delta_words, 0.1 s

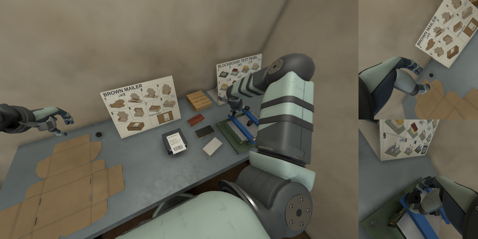R 346 585 500, 0 100 0, 81 0 59, 28, tips 9 17 104, 20 58 105, 6 58 105, -8 37 47. L -390 345 228, 0 100 1, 23 1 -97, 36, tips 12 -15 104, 20 -63 105, 6 -63 105, -8 -34 55. Base. Head -23 53. Camera 694, 0 80 60, 100 0 0

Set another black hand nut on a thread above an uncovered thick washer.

R left 2 away 1 tipaway 0 open 1t501499500i500500501m500501500r500500500 L right 0 close 1t500500500m500500500r500500500 B500500500
